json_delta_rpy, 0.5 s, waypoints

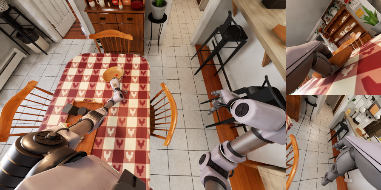R 522 -204 1168, 0 0 -100, 100 0 0, 96, tips 15 -12 123, 26 105 124, 5 106 125, -16 106 122, -40 102 103. L 528 520 804, 52 57 -64, -43 -47 -77, 0, tips 15 -36 123, 21 -50 124, 5 -48 123, -11 -46 121, -29 -51 109. Base. Head 30 67. Camera 210 29 1632, 34 19 -92, 50 -87 0

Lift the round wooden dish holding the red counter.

{"right": {"position": {"x": 0.0, "y": 0.3, "z": -0.5}, "rotation": {"roll": 0.0, "pitch": -0.1, "yaw": 0.0}, "thumb": {"thumb_x": -0.1, "thumb_y": 0.1, "thumb_z": 0.0}, "index": {"index_x": 0.0, "index_y": -0.1, "index_z": 0.0}}, "left": {"position": {"x": -12.0, "y": -6.0, "z": 67.9}, "rotation": {"roll": 0.4, "pitch": -0.5, "yaw": 0.1}, "thumb": {"thumb_x": 4.3, "thumb_y": -34.6, "thumb_z": -17.9}, "index": {"index_x": -2.0, "index_y": 19.1, "index_z": -10.5}, "middle": {"middle_x": 0.0, "middle_y": 7.1, "middle_z": -4.1}, "ring": {"ring_x": 0.1, "ring_y": 2.0, "ring_z": -0.5}, "little": {"little_x": -0.1, "little_y": 3.3, "little_z": -0.7}}, "head": {"pan": 0.0, "tilt": -0.1}}
